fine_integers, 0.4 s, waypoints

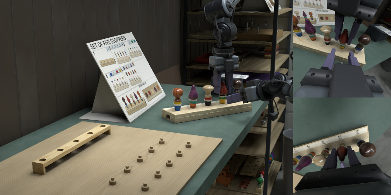R 396 -139 84, 0 0 -100, -84 -54 0, 34. L 351 -100 63, 70 -62 -36, -67 -74 0, 43. Base. Camera 370 1478 439, 18 -96 -23, -98 -18 -1
39616,-13907,8418,-27554,15042,-34,3425,35118,-9963,6262,21472,-8220,14777,4286,0,0,0

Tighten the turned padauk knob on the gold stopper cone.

39525,-13922,8006,-18277,25521,-67,2438,35097,-9910,6275,21475,-8220,14776,4286,2,21,-2
